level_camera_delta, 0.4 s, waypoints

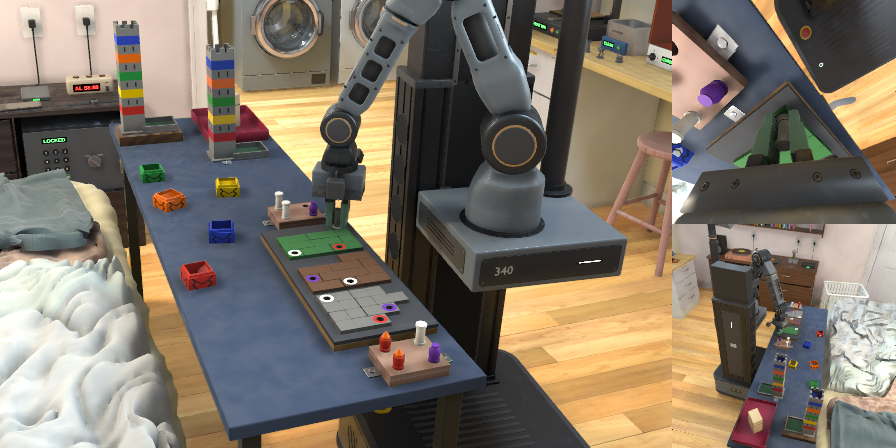R 24 664 1467, 0 100 0, 99 0 -16, 15. Base. Camera 707, 1 42 91, 100 -3 0

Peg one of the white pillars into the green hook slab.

R500516500500500500485 B500500500
